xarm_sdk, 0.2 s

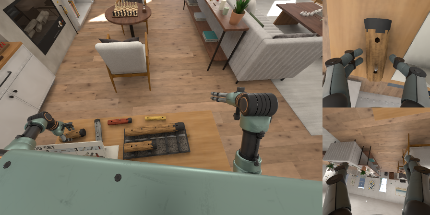R 494 -284 376, 68 -13 -72, 1 99 -16, 126, tips 0 -75 146, 12 74 147, -12 74 147. L 320 648 48, 0 -1 -100, -92 -40 0, 60, tips 0 39 145, 12 -39 146, -12 -39 146. Base. Camera 120 8 847, 51 5 -86, 10 -100 0
right.set_servo_cartesian([493.8, -283.9, 376.4, -167.5, 42.3, -172.4])
right.set_gripper_position(850)
right.move_thumb(0.0, -74.9, 145.6)
right.move_index(11.5, 73.7, 146.7)
right.move_middle(-11.5, 73.7, 146.7)
left.set_servo_cartesian([320.3, 647.6, 47.5, -180.0, -0.5, -66.7])
left.set_gripper_position(407)
left.move_thumb(0.0, 39.0, 145.3)
left.move_index(11.5, -38.5, 146.3)
left.move_middle(-11.5, -38.6, 146.3)
base.move(0.0, 0.0, 0.0)

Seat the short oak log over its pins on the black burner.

right.set_servo_cartesian([494.0, -283.9, 376.3, -167.5, 42.3, -172.4])
right.move_middle(-11.5, 73.6, 146.8)
left.set_servo_cartesian([320.3, 647.4, 34.1, -179.9, -0.3, -66.7])
left.set_gripper_position(348)
left.move_thumb(0.0, 34.0, 145.3)
left.move_index(11.5, -33.5, 146.3)
left.move_middle(-11.5, -33.6, 146.3)
